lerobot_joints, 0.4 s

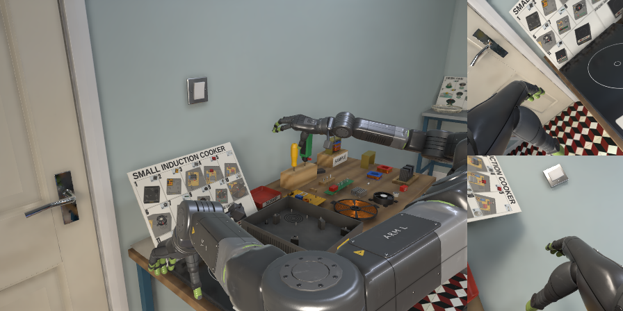R joints 70 36 -60 75 33 -25 8, 744 -195 263, 74 -5 -67, 57 57 59, 96, tips 15 -12 123, 21 106 124, 4 106 125, -13 107 122, -28 104 102. L joints 54 87 -60 104 72 -47 23, 454 470 133, 0 0 -100, -100 -1 0, 96, tips 15 12 123, 21 -106 124, 4 -106 125, -13 -107 122, -28 -104 102. Torso joints 286. Base. Camera -103 781 627, 73 -61 -32, -64 -76 -2
{"right_j1.pos": 70.5, "right_j2.pos": 36.0, "right_j3.pos": -59.9, "right_j4.pos": 75.1, "right_j5.pos": 33.1, "right_j6.pos": -25.4, "right_j7.pos": 7.8, "right_grip.pos": 100, "right_thumb_x.pos": 15.1, "right_thumb_y.pos": -12.0, "right_thumb_z.pos": 123.1, "right_index_x.pos": 21.1, "right_index_y.pos": 105.7, "right_index_z.pos": 124.2, "right_middle_x.pos": 4.0, "right_middle_y.pos": 106.2, "right_middle_z.pos": 125.3, "right_ring_x.pos": -12.5, "right_ring_y.pos": 106.8, "right_ring_z.pos": 121.6, "right_little_x.pos": -28.2, "right_little_y.pos": 104.4, "right_little_z.pos": 102.2, "left_j1.pos": 53.6, "left_j2.pos": 87.4, "left_j3.pos": -59.7, "left_j4.pos": 104.2, "left_j5.pos": 72.2, "left_j6.pos": -46.8, "left_j7.pos": 23.4, "left_grip.pos": 100, "left_thumb_x.pos": 15.1, "left_thumb_y.pos": 12.0, "left_thumb_z.pos": 123.1, "left_index_x.pos": 21.1, "left_index_y.pos": -105.7, "left_index_z.pos": 124.2, "left_middle_x.pos": 4.0, "left_middle_y.pos": -106.2, "left_middle_z.pos": 125.3, "left_ring_x.pos": -12.5, "left_ring_y.pos": -106.9, "left_ring_z.pos": 121.5, "left_little_x.pos": -28.1, "left_little_y.pos": -104.4, "left_little_z.pos": 102.2, "t1.pos": 285.7, "forward.pos": 0.0, "left.pos": 0.0, "turn_left.pos": 0.0}

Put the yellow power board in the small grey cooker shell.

{"right_j1.pos": 76.6, "right_j2.pos": 33.9, "right_j3.pos": -69.1, "right_j4.pos": 70.1, "right_j5.pos": 48.5, "right_j6.pos": -46.1, "right_j7.pos": 22.2, "right_grip.pos": 100, "right_thumb_x.pos": 14.9, "right_thumb_y.pos": -11.9, "right_thumb_z.pos": 123.1, "right_index_x.pos": 21.1, "right_index_y.pos": 105.6, "right_index_z.pos": 124.2, "right_middle_x.pos": 3.9, "right_middle_y.pos": 106.2, "right_middle_z.pos": 125.3, "right_ring_x.pos": -12.6, "right_ring_y.pos": 106.7, "right_ring_z.pos": 121.6, "right_little_x.pos": -28.2, "right_little_y.pos": 104.3, "right_little_z.pos": 102.2, "left_j1.pos": 53.7, "left_j2.pos": 87.6, "left_j3.pos": -59.6, "left_j4.pos": 104.3, "left_j5.pos": 72.3, "left_j6.pos": -46.9, "left_j7.pos": 23.4, "left_grip.pos": 100, "left_thumb_x.pos": 15.0, "left_thumb_y.pos": 12.0, "left_thumb_z.pos": 123.1, "left_index_x.pos": 21.1, "left_index_y.pos": -105.7, "left_index_z.pos": 124.2, "left_middle_x.pos": 4.0, "left_middle_y.pos": -106.2, "left_middle_z.pos": 125.3, "left_ring_x.pos": -12.6, "left_ring_y.pos": -106.9, "left_ring_z.pos": 121.5, "left_little_x.pos": -28.2, "left_little_y.pos": -104.4, "left_little_z.pos": 102.2, "t1.pos": 284.3, "forward.pos": 0.1, "left.pos": 0.1, "turn_left.pos": 0.0}
